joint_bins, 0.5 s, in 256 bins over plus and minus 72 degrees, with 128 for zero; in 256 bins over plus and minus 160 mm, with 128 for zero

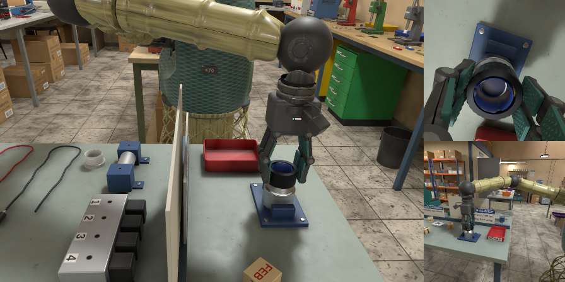R joints 105 13 77 81 106 84 -116, 800 118 949, 0 -1 -100, 2 -100 1, 56. Torso joints 545. Base. Camera 1298 -52 1270, -88 6 -46, 5 100 4

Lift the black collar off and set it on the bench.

130 128 129 127 129 130 128 116 128 128 128 128
